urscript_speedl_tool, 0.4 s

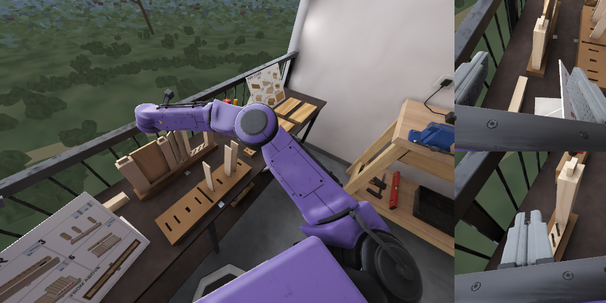R -205 395 563, 16 57 81, 98 0 -19, 5. L -538 304 166, 43 49 76, 82 15 -56, 94. Base. Camera 1483, 0 73 68, 100 0 0

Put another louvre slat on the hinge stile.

speedl(in_tool([-0.005, -0.002, 0.007, 0.00, 0.00, 0.00]), a=5) # right
rq_move(255) # right
speedl(in_tool([0.000, 0.000, 0.000, 0.00, 0.00, 0.00]), a=5) # left
rq_move(0) # left
set_base([0.000, 0.000, 0.000])
